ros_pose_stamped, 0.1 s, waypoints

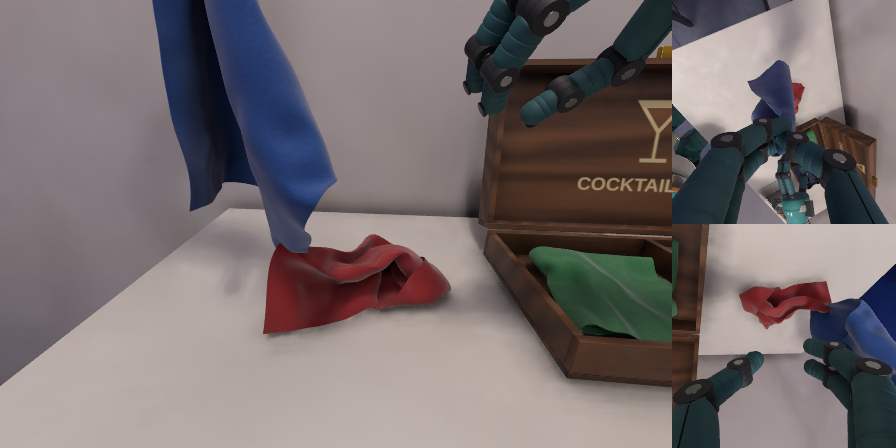R 452 -91 215, 40 50 -77, -50 82 28, 39, tips 0 -29 146, 12 27 147, -12 27 147. L 459 145 387, 23 -21 -95, 87 -40 29, 0, tips 0 -1 144, 12 -1 145, -12 -6 149. Base. Head 6 22. Camera 201 10 214, 92 9 -37, 10 -99 0
right_pose: {position: {x: 0.4520, y: -0.0915, z: 0.2147}, orientation: {x: -0.213, y: 0.916, z: 0.213, w: 0.265}}
right_gripper: {position: 0.0385}
right_thumb: {thumb_x: 0.0000, thumb_y: -0.0287, thumb_z: 0.1457}
right_index: {index_x: 0.0115, index_y: 0.0266, index_z: 0.1466}
right_middle: {middle_x: -0.0115, middle_y: 0.0272, middle_z: 0.1467}
left_pose: {position: {x: 0.4587, y: 0.1447, z: 0.3875}, orientation: {x: 0.837, y: 0.525, z: 0.041, w: 0.150}}
left_gripper: {position: 0.0000}
left_thumb: {thumb_x: 0.0000, thumb_y: -0.0014, thumb_z: 0.1436}
left_index: {index_x: 0.0115, index_y: -0.0007, index_z: 0.1447}
left_middle: {middle_x: -0.0115, middle_y: -0.0062, middle_z: 0.1486}
base: {forward: 0.0000, left: 0.0000, turn_left: 0.000}
head: {pan: 0.101, tilt: 0.381}

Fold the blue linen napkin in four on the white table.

right_pose: {position: {x: 0.4524, y: -0.0914, z: 0.2143}, orientation: {x: -0.208, y: 0.918, z: 0.213, w: 0.264}}
right_gripper: {position: 0.0387}
right_thumb: {thumb_x: 0.0000, thumb_y: -0.0287, thumb_z: 0.1458}
right_index: {index_x: 0.0115, index_y: 0.0265, index_z: 0.1466}
right_middle: {middle_x: -0.0115, middle_y: 0.0276, middle_z: 0.1468}
left_pose: {position: {x: 0.4567, y: 0.1445, z: 0.3895}, orientation: {x: 0.875, y: 0.460, z: 0.063, w: 0.139}}
left_thumb: {thumb_x: 0.0000, thumb_y: -0.0217, thumb_z: 0.1303}
left_index: {index_x: 0.0115, index_y: 0.0140, index_z: 0.1369}
left_middle: {middle_x: -0.0115, middle_y: 0.0173, middle_z: 0.1361}
base: {forward: -0.0006, left: 0.0001, turn_left: 0.000}
head: {pan: 0.095, tilt: 0.381}
